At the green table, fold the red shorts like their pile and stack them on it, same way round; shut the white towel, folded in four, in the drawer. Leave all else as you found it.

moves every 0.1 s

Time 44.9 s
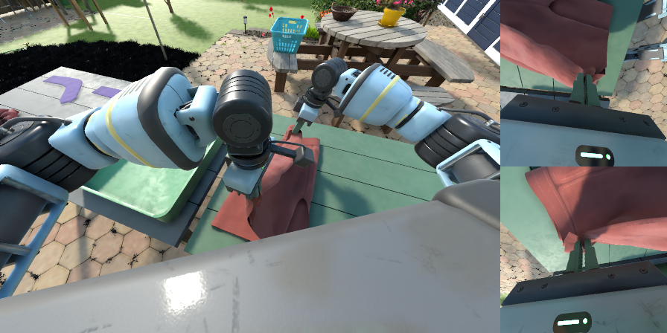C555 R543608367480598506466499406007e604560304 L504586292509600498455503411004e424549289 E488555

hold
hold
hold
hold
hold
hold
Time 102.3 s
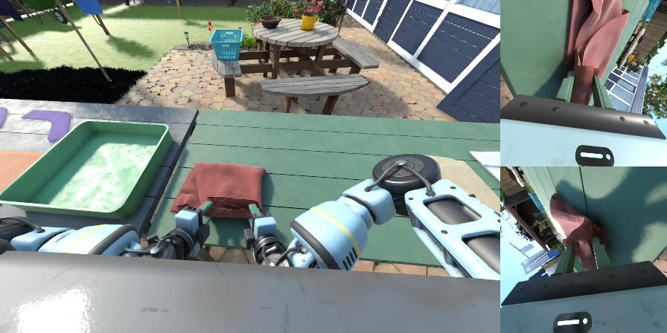C552 R502621301476550583496585447033e579570292 L470622304525555580505417556034e380583267 E503552

L500499499 B471501500
B466501500
B472501499
B486500499
hold
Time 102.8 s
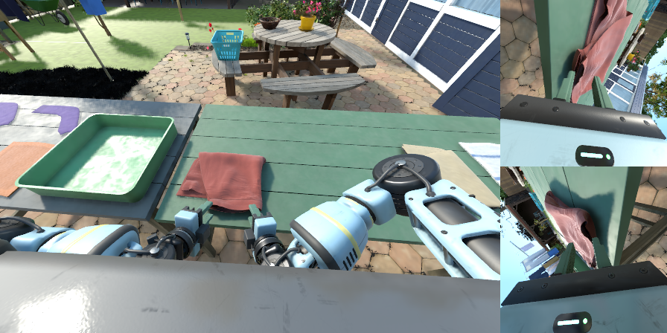C551 R502621302477550583496585448033e579570294 L470622305525555580505417555034e380584270 E503552

hold
hold
hold
hold
hold
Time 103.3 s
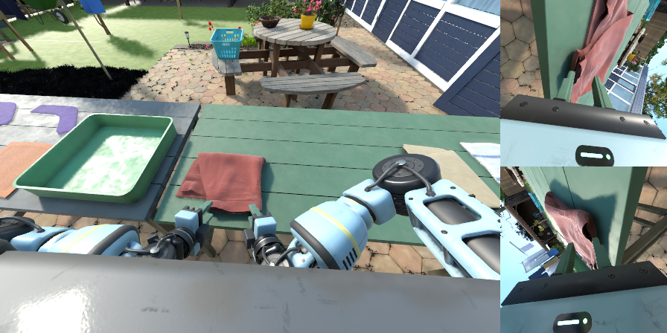C552 R502621302476550583496585448033e579570293 L470622304525555580505417556034e380584268 E503552

hold
R500493504504500500494 L500493504504500500493
R500485508508500499487 L501485508508500499486
R501482511510500499500 L501482511510500499500
R501483514510500500500 L500482513511500499500
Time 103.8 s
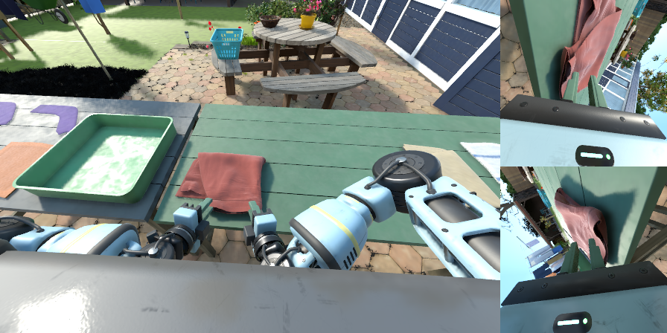C552 R502616305477542588497590456020e578568293 L470617307525547585504412547020e380583268 E503552

R501484516508500500500 L500484516508500499500
R501487518505500499505e503485504 L500486518504499499506
R501489522500500500500e507481504 L500489521500499500500
R500490525495500500507 L500491525496500500508
R500491529493500500500 L500491529494501500500e499480514
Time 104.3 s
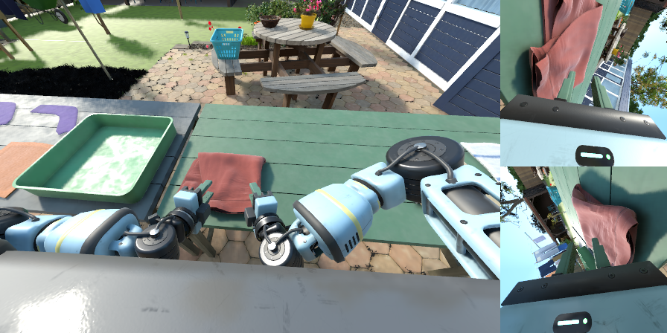C552 R502609316477538590497592460032e581560295 L471609318525542587503410543032e380579272 E503552

R501492531493500501508 L499491531493500501508
R501494533493500501500 L498493533493500501500
R501496532493500500506e510482500 L498496532492500501505
R501498529491500500500 L497499529490500501500
R500500526488500500503 L498501526489500502503
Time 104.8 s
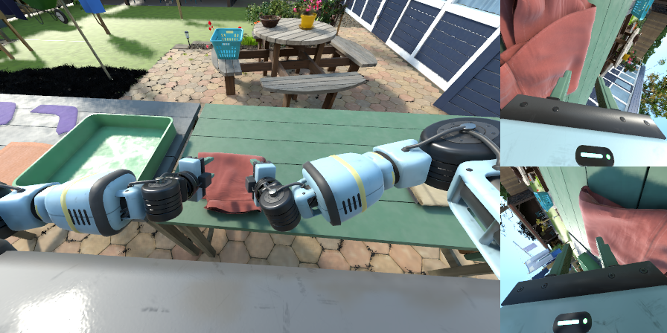C552 R503606333477551583496585447046e588550295 L470606335524555580505417556045e380569279 E503552

R501503523485501500500 L497503524486500503500
R502503522483501500503 L496503523484499503503
R502504521483501499500 L496504521483499503500
R501504520483502499503 L495504520483500503503e511482515
R500504519482502499500 L494503519483500503500
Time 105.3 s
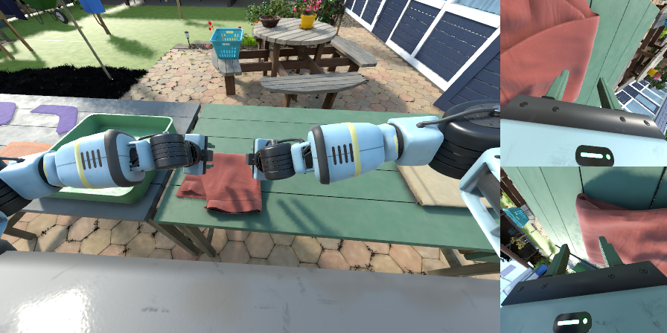C552 R504608345479574564495565424055e587543296 L468608348520577560509437578054e385561286 E503552

R501503518482501499500 L494503518483499503503
R501504516483501500500 L494504517484499503500
R501504515484502500505 L494504516484499503500
R501504514484502499500 L494504514485500503500
R501504513484501499503 L494504513485500503505
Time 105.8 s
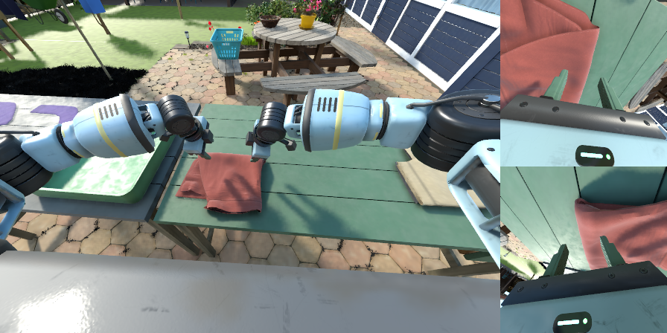C552 R504610354481591538493537407060e580541297 L464610357514593534511464593057e394556294 E503552

R500504511485501499500 L493504512486499503500
R500505509486501499500 L493504511487499503500
R500505508487501499500 L493504509487500503500
R501504508487501499504 L493504508487500503504
R501504506488502500500 L494504507489499503500
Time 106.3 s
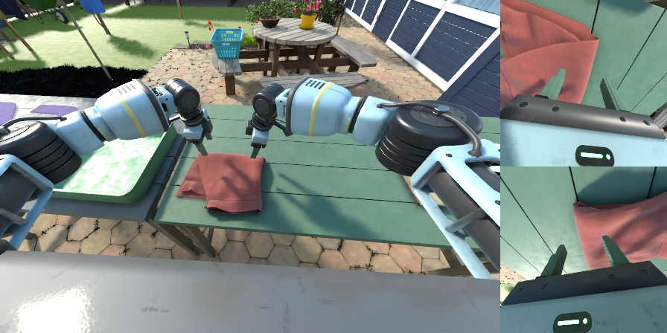C552 R504612359482598511492510401067e568546299 L461613363508599508511491599066e405555300 E503552

R500504505489502500500 L494504506490499502500
R501505504490501499500 L494503504490500502500
R500504504492501499500 L495503504492500502500
R500502502495501499500 L497503502495499501500
R500500501498500500500 L499501501499499501503
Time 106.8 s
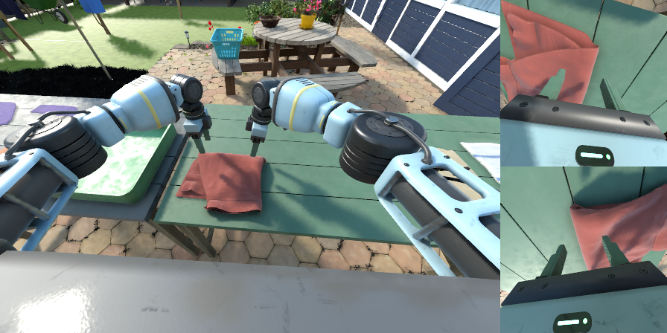C552 R504615361482598495490493401067e554550298 L458614365505600492510507599066e416555303 E503552

L500500500500500500500
R501500500
hold
hold
hold
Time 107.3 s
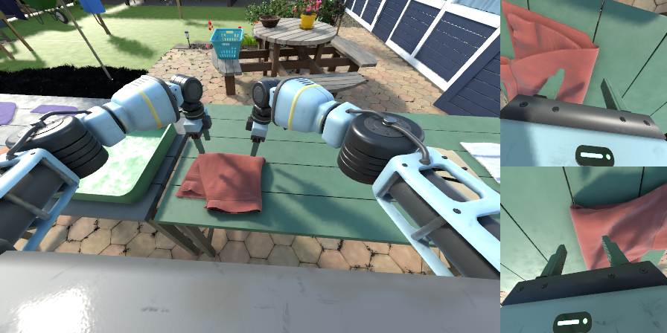C552 R504614361482598494490493401067e554550298 L458614365505600492510507599069e416555303 E503552

R499504498500500499500 L502504498
R499509496499500498500 L505509496499499501500
R498513494498500498500 L506513495498499501500
R498514495498500498500 L505513496
R498515496 L503515497499499500500
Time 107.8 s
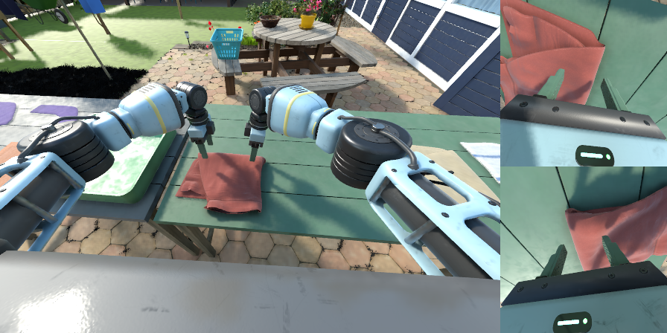C552 R503620359485599492490490401067e551553298 L460620363504599490509509599069e417557303 E503552

R499516498499500499500 L501517498
R501516500 L500517500
R500515500 L500516500e504505501
R500513500 L501514500e504503501
R500511500 L500511500
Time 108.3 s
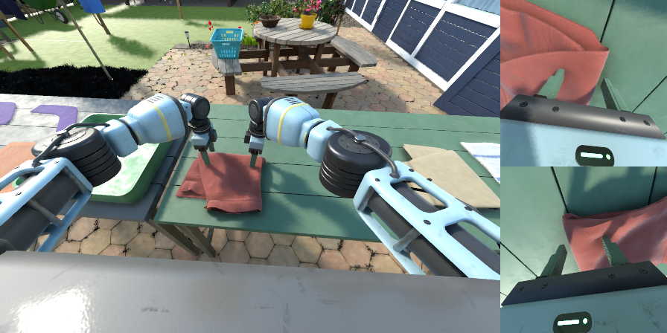C552 R503628358485599491490490401067e546558296 L461629363504599490508510599069e419561303 E503552

R500506501 L500506500
R500502500
L500500500
hold
hold
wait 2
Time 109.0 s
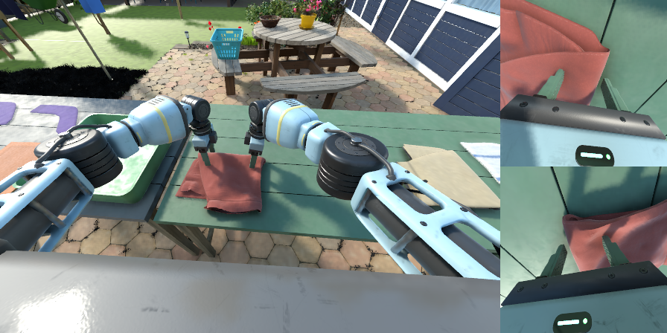C552 R503629358486599491489490401067e545559296 L461630363504599490508510599069e420561303 E503552

hold
R500501500 L500501500
R500503500 L500503500
R499504500 L500504500
R499503500 L500504500
R500503500 L500503500
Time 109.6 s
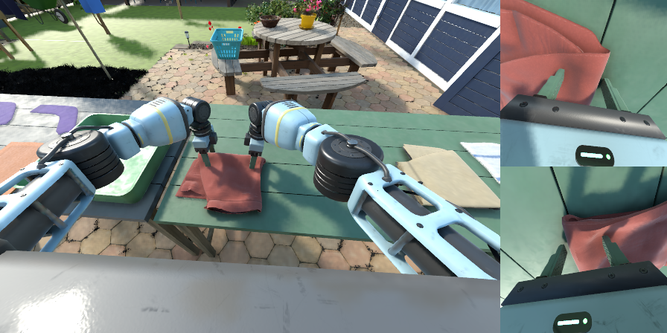C552 R503631358485599491490490401067e544559295 L460631363504599490508510599069e420562303 E503552

R501504500 L500503500
R500504500 L500504500
R500503500 L500504500
R500503500 L500504500
R500504500 L500503500
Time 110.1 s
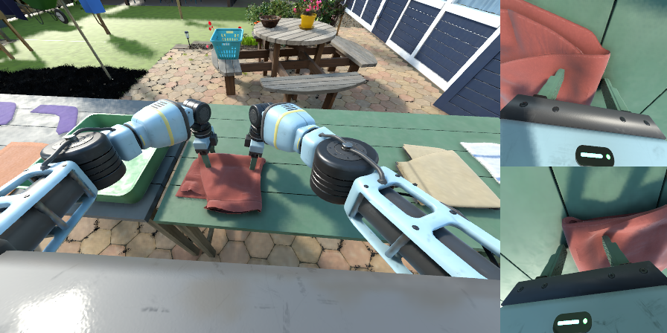C552 R503632358485599491489490401067e542561295 L460633363504599490508510599069e421563303 E503552

R499504500 L500503500
hold
R500503501
R500503501500499500497 L500504500499500500494
R500504500 L500504499
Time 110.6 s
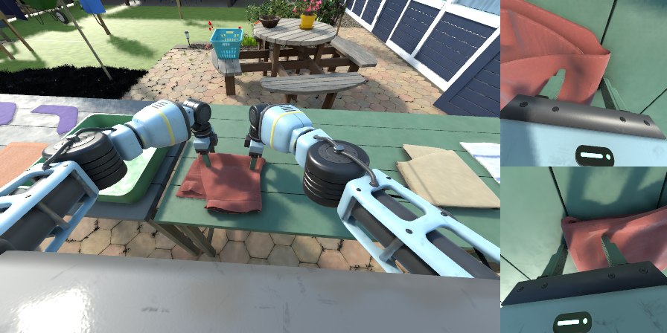C552 R503633358485598491490489401064e538561294 L461633364504599490508510599064e421563303 E503552

R500504499501500500495 L500503498500500500493
L500503497
R500504500501500500495 L499503498500500500495
R500504499 L499504498
R500504499501500500495 L500504498500500500495
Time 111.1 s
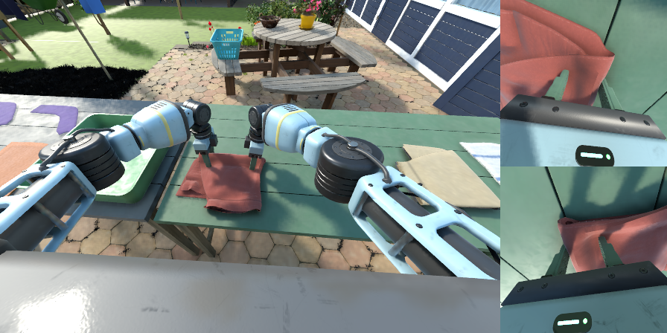C552 R503633357485599491490490401051e545561295 L461633362504599489508510599051e420563303 E503552

R500504499 L500504498
R501504499500500500495 L499504499500500500495
R500504499 L499504498
R500504499501501500494 L499504498500500500494
hold
